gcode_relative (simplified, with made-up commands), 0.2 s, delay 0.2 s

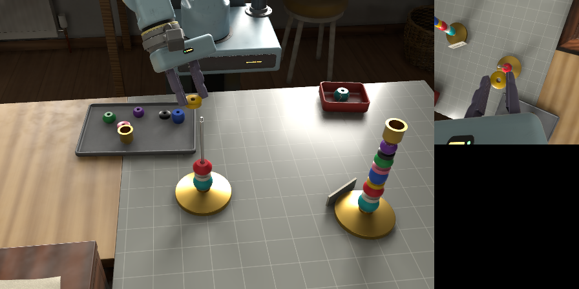R 697 -84 224, 54 28 -79, 46 -89 0, 28. Camera 1293 -91 656, -74 8 -67, 10 100 0

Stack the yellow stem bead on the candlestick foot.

G91 G1 X7.0 Y3.4 Z-3.0 A0.1 B0.0 C-0.2 S0.0
